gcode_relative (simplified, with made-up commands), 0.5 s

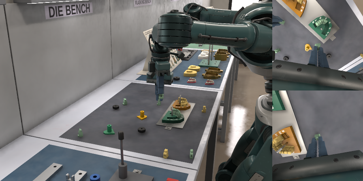R 442 -3 895, 0 0 -100, 100 4 0, 7. L 393 163 990, 0 0 -100, -49 87 0, 5. Base. Camera 100 1180 1355, 34 -88 -33, -93 -36 -1

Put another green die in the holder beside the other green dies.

T1 G91 G1 X0.0 Y0.0 Z0.0 A0.0 B0.0 C0.0 S0.2
T2 G91 G1 X-63.7 Y-8.7 Z-40.0 A0.4 B0.1 C34.8 S0.3
